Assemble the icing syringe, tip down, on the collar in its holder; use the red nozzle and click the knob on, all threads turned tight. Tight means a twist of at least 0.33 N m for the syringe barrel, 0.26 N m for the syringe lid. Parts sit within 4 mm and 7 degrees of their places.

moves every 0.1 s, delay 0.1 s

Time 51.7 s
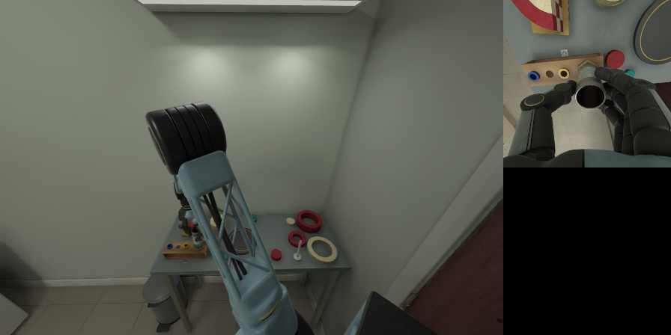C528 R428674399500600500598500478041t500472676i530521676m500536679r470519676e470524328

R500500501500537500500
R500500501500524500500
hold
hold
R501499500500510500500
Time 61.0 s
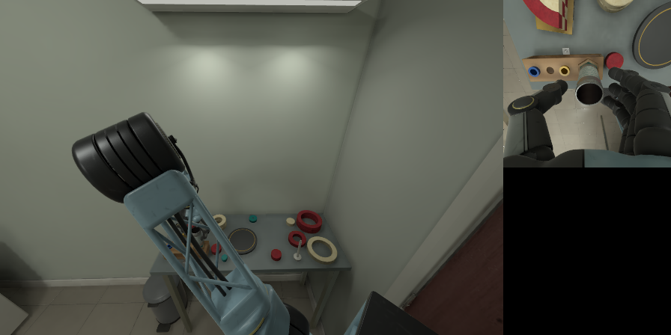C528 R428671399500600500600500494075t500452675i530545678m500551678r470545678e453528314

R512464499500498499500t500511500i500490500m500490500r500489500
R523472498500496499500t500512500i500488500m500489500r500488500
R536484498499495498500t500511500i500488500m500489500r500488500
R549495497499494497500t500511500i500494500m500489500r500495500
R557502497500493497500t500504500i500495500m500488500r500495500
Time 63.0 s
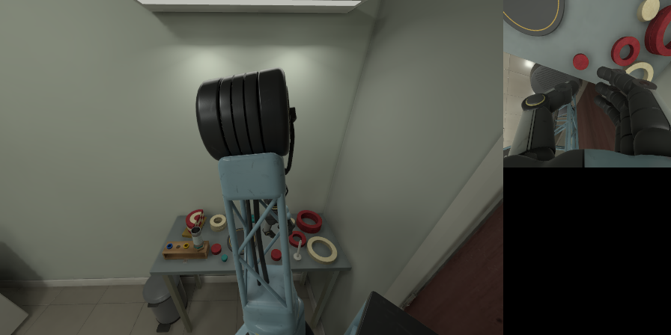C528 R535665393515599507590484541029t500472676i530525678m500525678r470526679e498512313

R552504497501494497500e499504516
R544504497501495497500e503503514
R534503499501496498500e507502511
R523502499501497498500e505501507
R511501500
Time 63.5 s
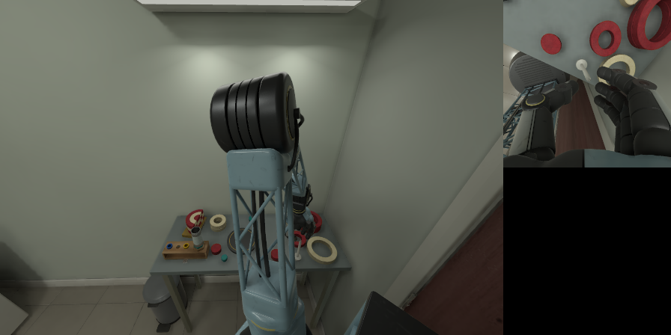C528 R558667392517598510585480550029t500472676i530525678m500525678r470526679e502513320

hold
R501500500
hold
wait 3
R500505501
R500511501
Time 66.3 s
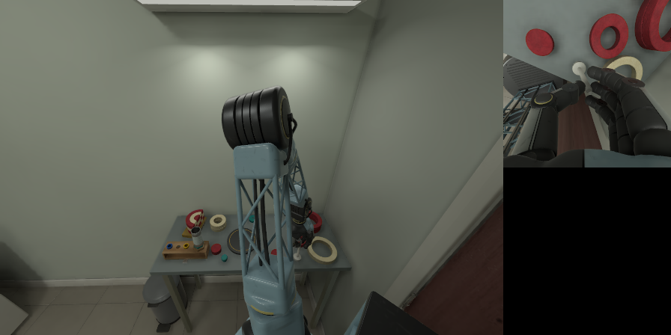C528 R560681392518598511584479550007t500485676i530508677m500516679r470507677e504519335

Rt500507497
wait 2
R499494500500499500500t500511495i500497499m500488496r500498499
R497486500500497500500t500515493i500495498m500485495r500495498
R490475500500489500500t500516493i500495498m500485494
R481468500500482500500m500484494
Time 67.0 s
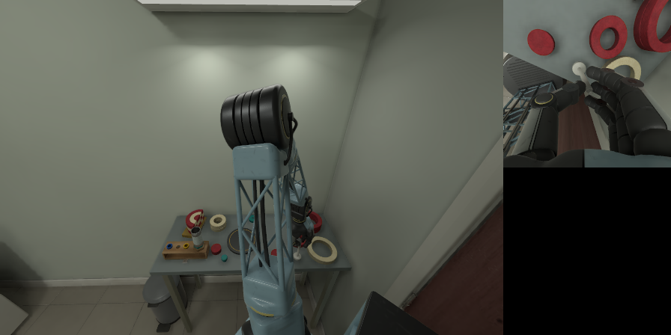C528 R560679392518598511583479552006t500486675i530506676m500516679r470505676e503518332

R466468501500475500500i500498499m500483493
R453473502500471500500m500482493
R446478503499469500500t500513494m500481493r500499500
R444480503499469501500
R442480503500469501500
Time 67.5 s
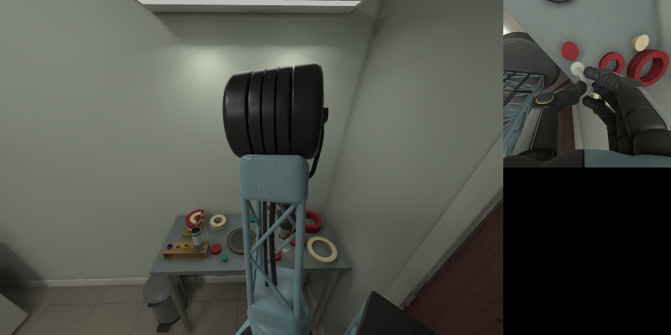C528 R541664393512598518553479582006t500488675i530503675m500517680r470502675e509510307

R442479503500469501500
R442479503500468501500
R442479504500468501500
R442480504500468501500
R442480503499468501500
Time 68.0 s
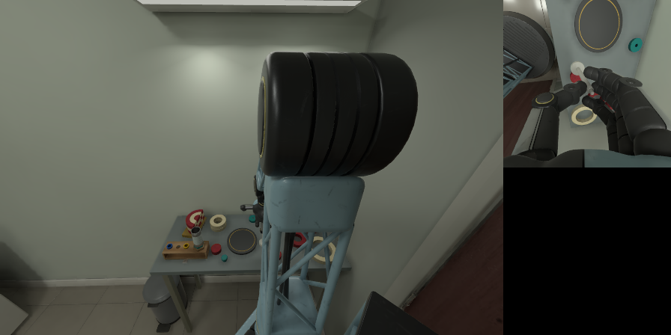C528 R511653395501598521500479598006t500488675i530503675m500517680r470501675e516508294

R442479504499468501500
R441479504499468501500
R441480505500469501500
R441480505500469501500
R441480505500468502500
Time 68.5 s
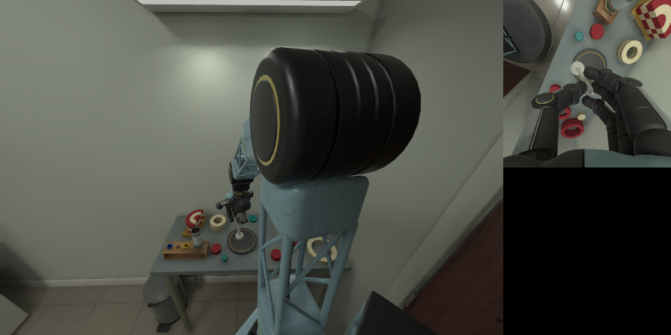C528 R483643396491598518451480585006t500488675i530503675m500517680r470501675e515508293

R441479505499468502500
R441480505499468501500
R441482505500468501500
R444486504500470501500
R449490504499474501500t500512495m500480492
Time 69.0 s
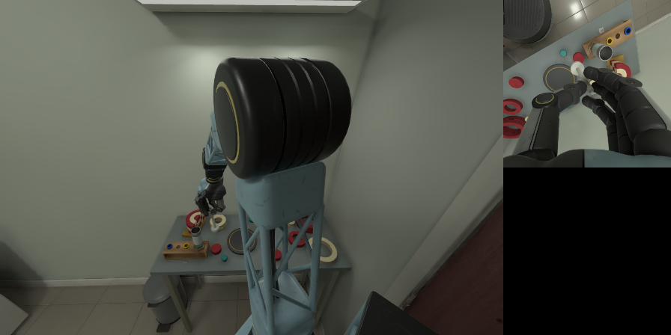C528 R450632398482598509411480540006t500488675i530503675m500517680r470501675e504509299

R459496504499480501500
R470500503500485501500
R482501502500490501500
R489501501500494501500
R495502501
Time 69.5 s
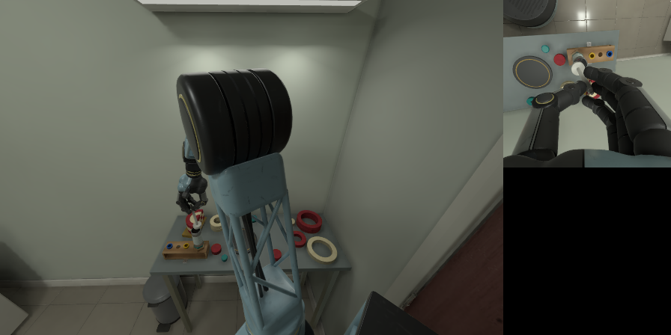C528 R431630399480598502402480509006t500488675i530503675m500517680r470501675e493512306

hold
R501500500500500501500
hold
hold
hold
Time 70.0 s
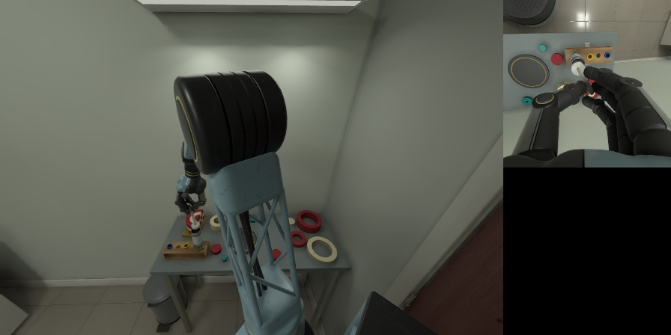C528 R429630400479598501402479505006t500488675i530503675m500517680r470501675e492512307

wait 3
R498503499
R496507498
R496511498
R498513499
R500512500
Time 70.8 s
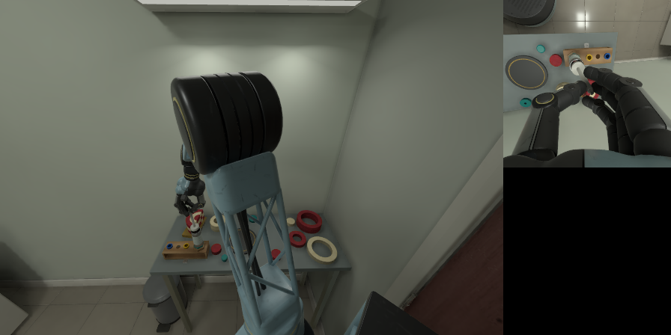C528 R428633399479598501402479506006t500488675i530503675m500517680r470501675e491512307

R501510500
R500509500
R500508500i500499500m500479492
R500508500
R500507500
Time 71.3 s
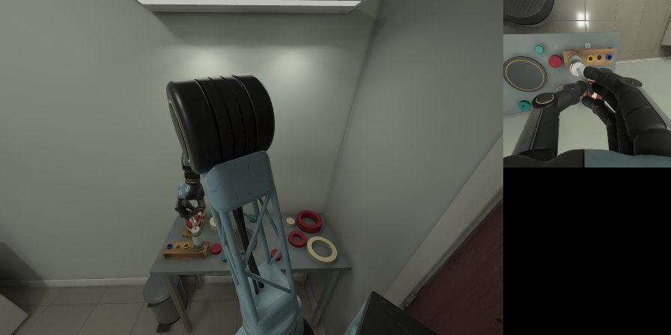C528 R428638399479598501402479505006t500488675i530502675m500517680r470501675e489513309

R500505500
hold
hold
hold
R501507500
R501514500e491503503
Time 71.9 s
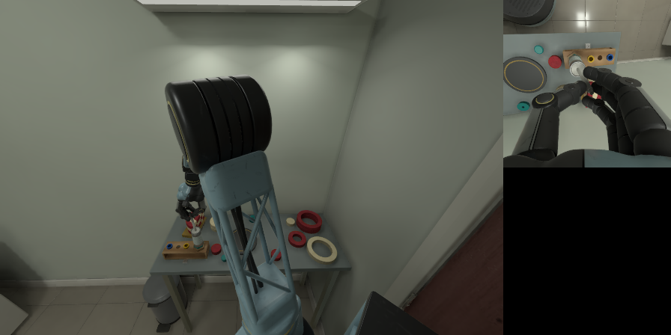C528 R428640399479598501402479505006t500488675i530502675m500517680r470501675e488513310

R502523501
R502527501
R503530501
R502529500
R501524500m500478491r500499500
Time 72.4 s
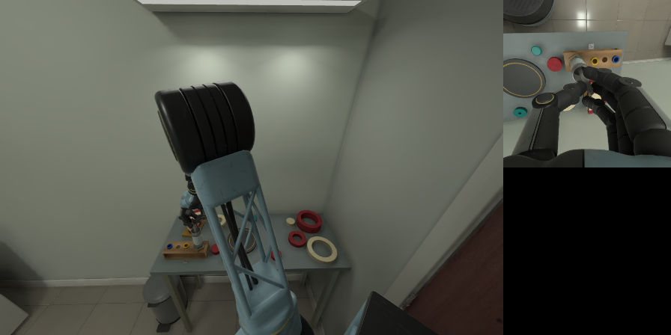C528 R429653399479598501402479505006t500488675i530502675m500517680r470501675e483515314

R501519501
R502514501
R501510500
R500505500
hold
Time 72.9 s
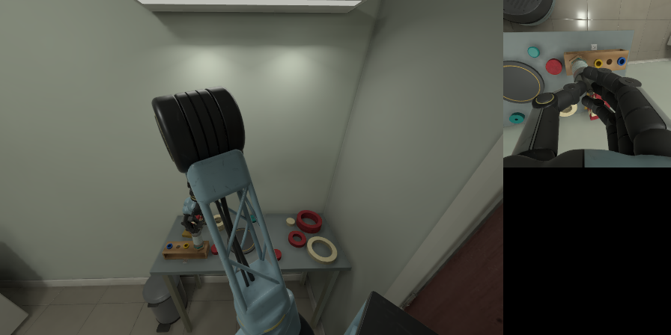C528 R430660400479598501402479506005t500488675i530502675m500516679r470500675e479518318

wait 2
R500501500t500509497m500484494
R500500500t500503499m500494498
Rt500499500m500500501
Ri500501500m500501500r500501500
Rt500499500i500502500r500502500
Rm500500499
Rt500497499i500504500m500502499r500504500
Rt500492500i500511502m500505499r500511502
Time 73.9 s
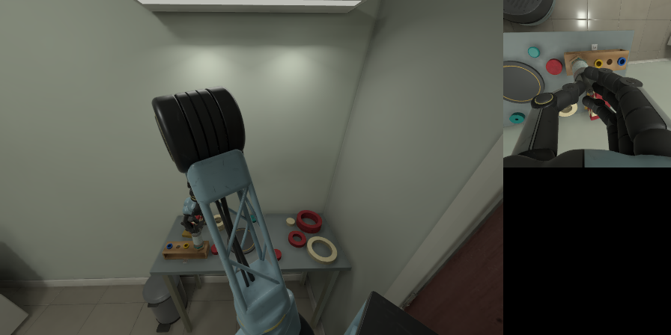C528 R430660399479598501402479506010t500486676i530503675m500519680r470502675e479518318

Rt500487500i500516503m500508499r500517503
R500499500t500487500i500518503m500509499r500519503
Rt500489500i500515501m500508499r500517501
Rt500494500i500510501m500504500r500511501
Rm500501500
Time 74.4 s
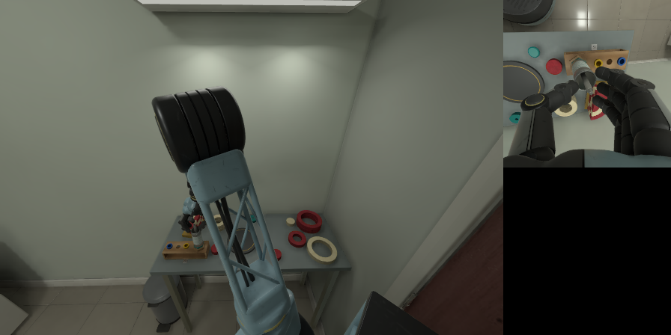C528 R430660399479598501402479505034t500471676i530524677m500529678r470524678e479518318

Rm500499500
R500499500t500498500i500503500m500500499r500503500
R500493500t500495500i500506500m500504500r500506500
R500485501t500492500i500509500m500508500r500509500
R503473503t500489500i500511500m500510500r500511500
R508466506500500499500t500488500i500512500m500511500r500511500
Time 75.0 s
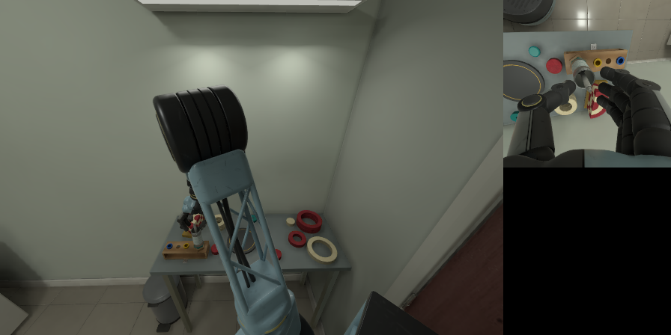C528 R430658400479598501402479506041t500467676i530531678m500531678r470531678e481517316

R517470513500499499500t500488500i500512500m500512500r500511500
R525481521500499498500i500508500r500508500
R534498530499499497500m500505500
R540510535499498497500
R542522536500498497500e487512530
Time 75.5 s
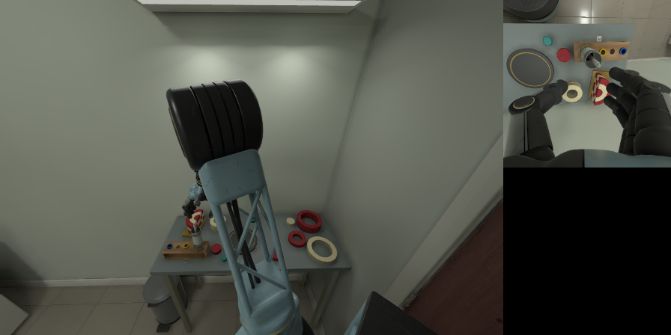C528 R440646408481598501402481504071t500452676i530546678m500547678r470546678e486515316

R541529535500498497500
R539534533500498497500
R539536533501498496500
R539536533501498496500
R537535531501499497500
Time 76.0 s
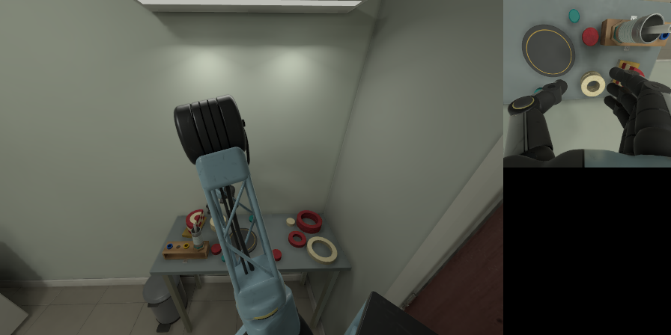C528 R461661426486599499401486500072t500451676i530547678m500547678r470547678e480523334

R537535532501499497500e495523539
R539535532501498497500e497525539
R538535533501498497500
R538535532501498497500
R539534532501498496500
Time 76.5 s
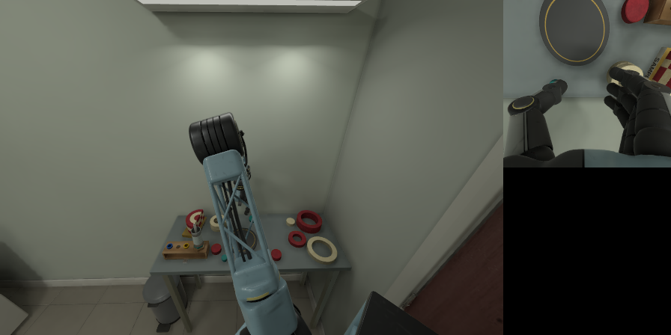C528 R481679443492600499400492497072t500451676i530547678m500547678r470547678e479536356

R537533531501498497500
R532529527501499497500e505526531
R526524522501499498500e504522524
R517516515501499498500
R510509509
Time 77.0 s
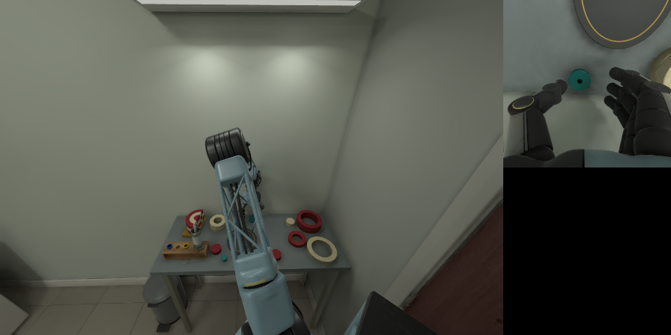C528 R499696458497600499400497494072t500451676i530547678m500547678r470547678e483550373

R505503504
hold
R500500499
R500500499
hold
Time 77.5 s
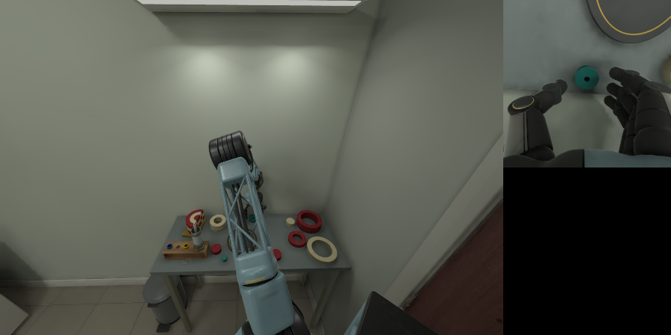C528 R502698460498600500400498494072t500451676i530547678m500547678r470547678e484552376

hold
hold
R499506500
R498513500
R498521500
R499523500t500502500i500498500m500498500r500498500
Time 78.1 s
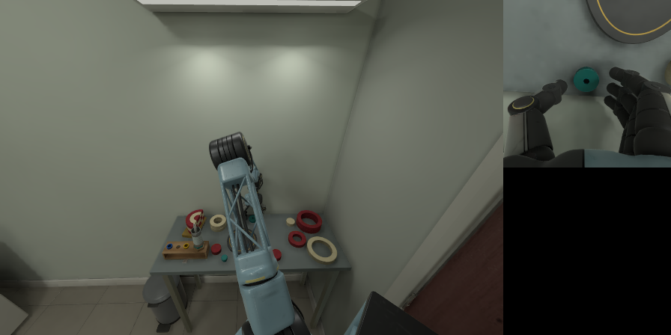C528 R501702460498600500400498494072t500451676i530547678m500547678r470547678e483554377

R499519500t500505500i500495500m500495500r500495500
R500512500t500509500i500491500m500491500r500491500
R500505500t500511500i500489500m500489500r500489500
Rt500512500i500488500m500488500r500488500
Rt500512500i500488500m500488500r500488500
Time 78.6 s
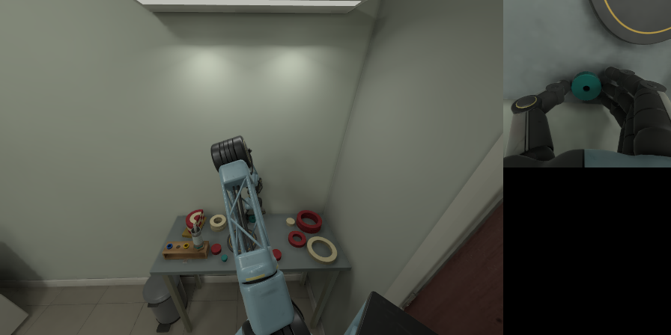C528 R501708461498600500400498494059t500457676i530539678m500539678r470539678e483558381

Rt500501500i500500499m500500499r500500499
Rt500508498i500500499m500496499r500499499
R499502499500500501500t500516495i500497498m500491497r500497498
Rt500522494i500492498m500488497r500492498
Rt500519494m500487497
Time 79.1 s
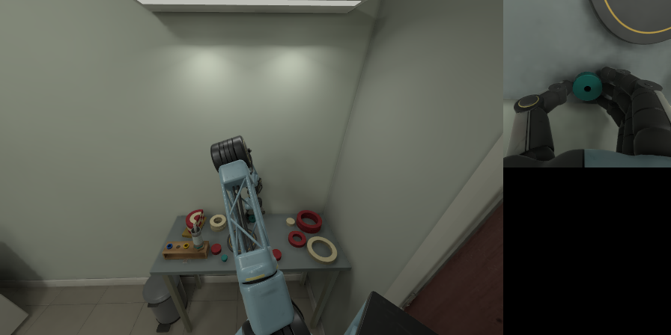C528 R501708460498600500400498494050t500464675i530530677m500538678r470530677e483558381

Rt500518495i500493499m500481496r500493499
Rm500478496r500493499
Rt500517496
Rm500477496
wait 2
R500494500500499500500
R499486498500495500500
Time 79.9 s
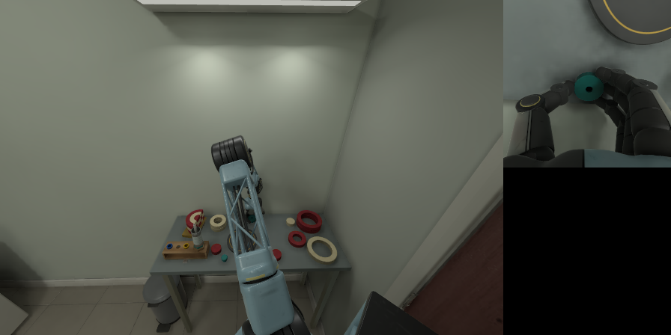C528 R501708460498600500400498494049t500466675i530523676m500539679r470526677e484558381

R493472493500484500500e501481484
R485462487500472500500e503472476
R474458479500463500500e504466469
R466460471499458500500e503466465
R460464466499456500500e502467464
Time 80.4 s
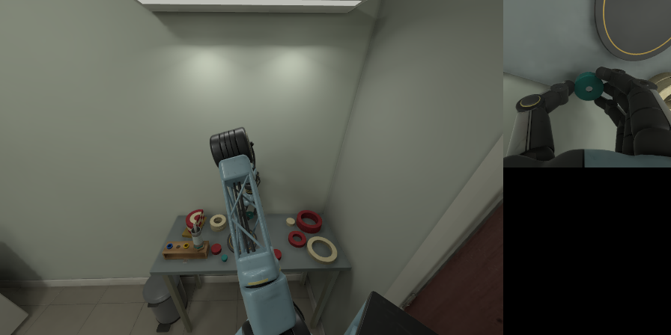C528 R495694455498600500409498459049t500466675i530523676m500539679r470526677e485547371

R458465465499456500500e503469464
R459465465499457500500e504472464
R459466465499457500500e505475464
R459466465499456500500e506476465
R461467467499458500500e506479468
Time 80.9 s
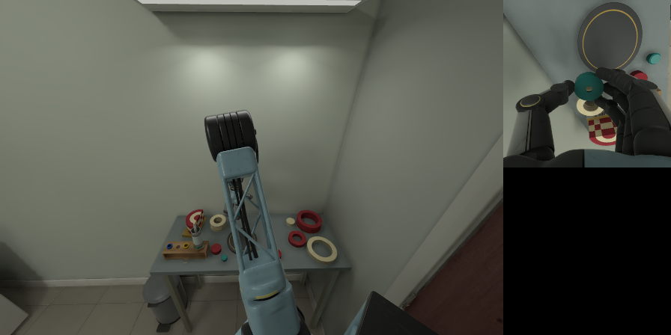C528 R474675438499600498465498406049t500466675i530523676m500539679r470526677e487531352

R470474475499468500500e504485476
R480484483499479500500
R485489489499485501500e507494492
R487490489499486501500e515495496
R487489488500486500500e522495499
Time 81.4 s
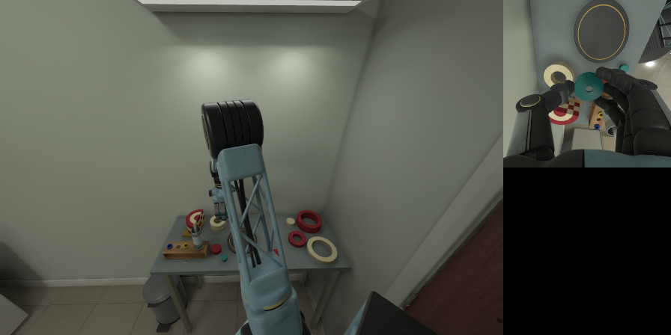C528 R460664425501600498517498402049t500466675i530523676m500539679r470526677e490524340

R487488489500486500500e526496501
R487489489499486500500e526497503
R487490489499486501500e526499504
R487490489499486501500e526500505
R487489489500487500500e526501506
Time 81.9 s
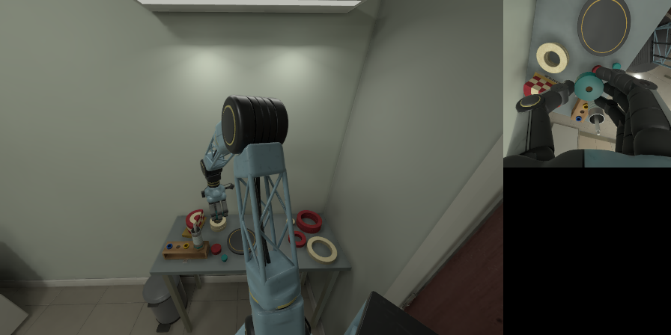C528 R453658419501600498542497409049t500466675i530523676m500539679r470526677e502522340

R487489489500487500500e526502508
R487490489499486500500e526504510
R485490488499485501500e527506513
R483490486499483501500e529509517
R481490484500482500500e530513521
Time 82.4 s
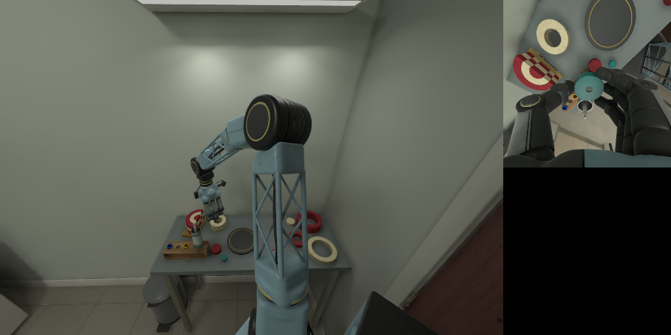C528 R446652414502600498563497423049t500466675i530523676m500539679r470526677e515523345

R480490484500481500500e530517524
R480491483499481501500e528521528
R479493482499481501500e526526533
R478495482500480500500e523532539
R479497483500481500500e518534539
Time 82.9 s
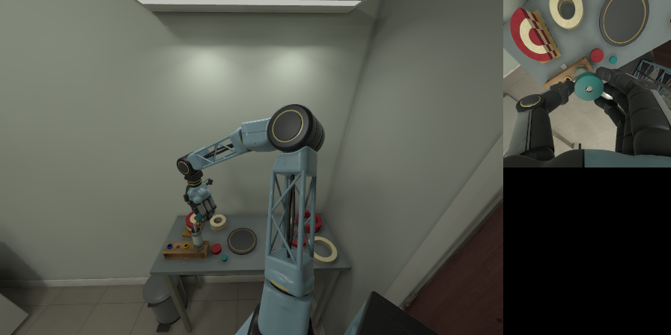C528 R437648406502600498584497445049t500466675i530523676m500539679r470526677e530532357

R483498487499486500500e512530533
R490499491499491500500e507522523
R495500495e503512512
hold
Rt500517496m500477494r500493498
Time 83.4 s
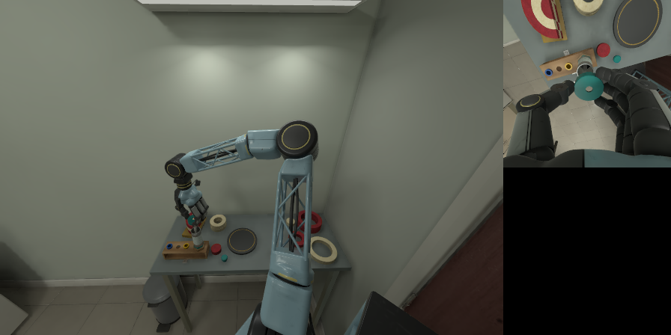C528 R429646399502600499595497469049t500466675i530523676m500539679r470526677e535545371

hold
hold
hold
R500500500500499500500
hold
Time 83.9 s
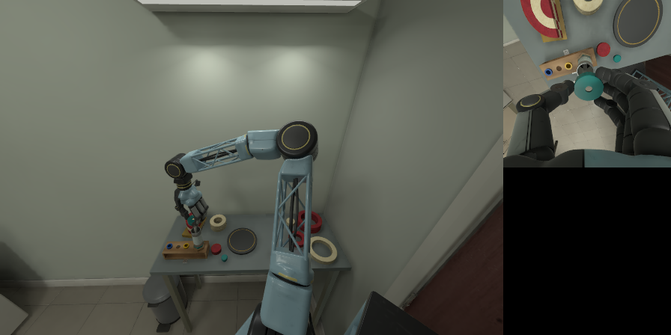C528 R429646399502600499595497468049t500466676i530523676m500538678r470525677e535545372

hold
R499504501e501505505
R497509502e501512511
R497513503501500500500e503518517
R497515502e502515514
